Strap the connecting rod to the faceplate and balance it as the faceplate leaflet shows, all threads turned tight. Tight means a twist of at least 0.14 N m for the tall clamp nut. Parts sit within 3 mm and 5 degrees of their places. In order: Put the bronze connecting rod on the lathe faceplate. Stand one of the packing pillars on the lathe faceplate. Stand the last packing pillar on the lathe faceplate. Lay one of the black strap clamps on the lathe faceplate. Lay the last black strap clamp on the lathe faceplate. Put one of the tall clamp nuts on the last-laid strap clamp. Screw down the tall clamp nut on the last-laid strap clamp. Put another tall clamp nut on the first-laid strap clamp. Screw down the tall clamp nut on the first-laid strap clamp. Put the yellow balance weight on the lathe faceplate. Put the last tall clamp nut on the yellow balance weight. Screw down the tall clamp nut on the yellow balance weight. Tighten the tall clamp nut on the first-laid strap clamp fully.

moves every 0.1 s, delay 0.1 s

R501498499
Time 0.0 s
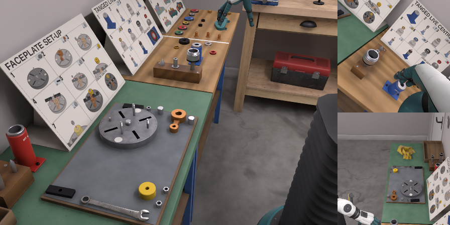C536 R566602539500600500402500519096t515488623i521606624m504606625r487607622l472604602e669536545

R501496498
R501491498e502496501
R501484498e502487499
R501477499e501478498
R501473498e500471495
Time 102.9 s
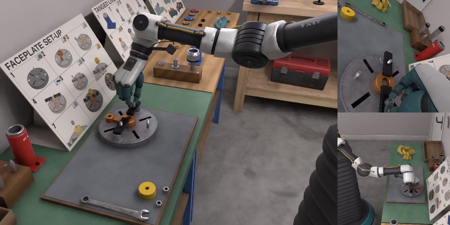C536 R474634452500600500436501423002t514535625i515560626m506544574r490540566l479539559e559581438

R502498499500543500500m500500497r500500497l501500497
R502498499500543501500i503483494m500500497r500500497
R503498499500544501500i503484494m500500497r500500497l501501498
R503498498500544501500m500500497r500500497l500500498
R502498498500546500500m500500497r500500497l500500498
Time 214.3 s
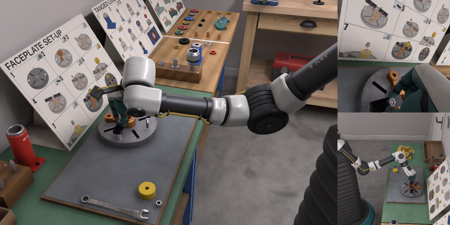C536 R467634429499600500445500584007t512532624i517562626m506545563r490543556l478541551e559605401

Rt502481500i498526498m500500505r500498506l501498505
Rt502487500m500498508r500499504l501499504
Ri500505500m500498508
R501497499i501496501m500500506r500500502l501499503
Ri500494501
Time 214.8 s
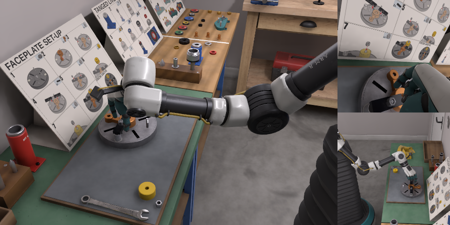C536 R467635429499600500445500584035t515513624i515583625m506543573r490541561l479539556e559606402

Rr500500502
Rm500500501r500500502l500500502
Rr500500502
R502494498r500500502
R504487494r500500502l500500501
R508481486499497502500
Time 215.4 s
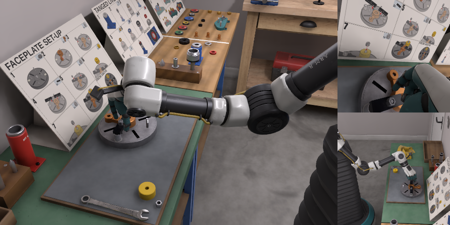C536 R467634428499600500446500584034t515513624i515580625m506544574r490541565l479539559e559606401

R516483473495491506500
R523490463491484511500
R526498459488480513500
R525503460486478514500
R523507462485478513500
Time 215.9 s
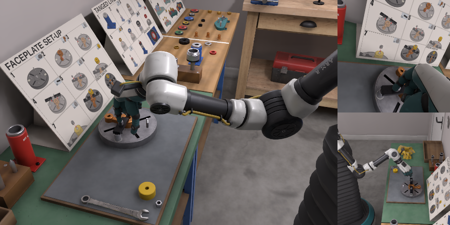C536 R475629414487598487430500571034t515513624i515580625m506544574r490541566l478539560e576613406

R521508463484478512500
R521508463482477511500
R521508462482478510500
R520508463483480508500
R518508466485483506500
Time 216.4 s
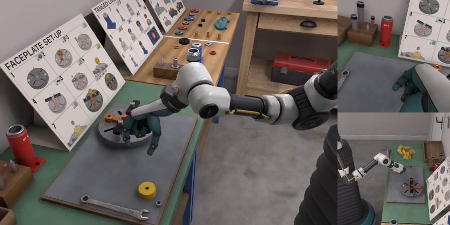C536 R483633397480589459411500545034t515513624i515580625m506544574r490541566l478539560e592614416

R515506471488487504500
R511505478491491503500
R506502487
hold
hold
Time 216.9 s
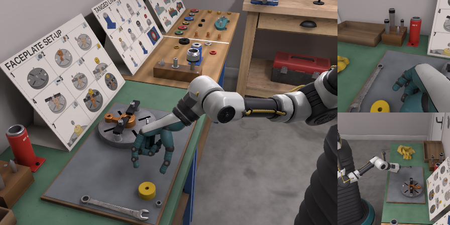C536 R490635384483579441404500527034t515513624i515580625m506544574r490541566l478539560e600613419

hold
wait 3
R499500499
hold
hold
hold
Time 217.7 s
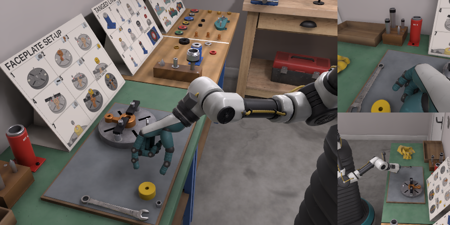C536 R490636385483579441404500527034t515513624i515580625m506544574r490541566l478539560e600613419

R499507495
R498516491500499500500
R497524487
R497524486
R497521488
R498515490
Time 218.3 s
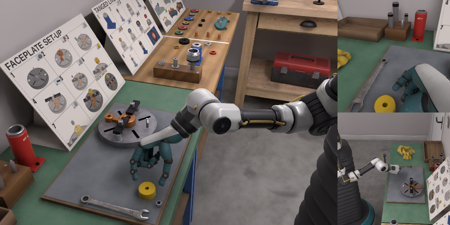C536 R489645380484579440403500526034t515513624i515580625m506544574r490541566l478539560e600617409

R499508494
R500502497
hold
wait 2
Rt500505500i500495500
hold
